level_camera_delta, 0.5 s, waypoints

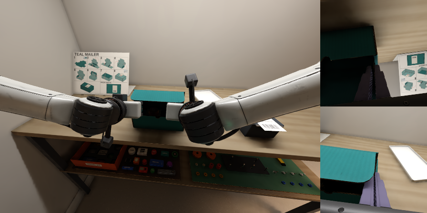R 96 252 371, 9 47 88, 99 2 -11, 2. L -110 253 391, 8 47 88, -100 2 9, 8. Base. Head 4 34. Camera 365, 0 55 83, 100 0 0

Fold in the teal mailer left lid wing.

R500502499500500500498 L501500499500500500505 B500500500
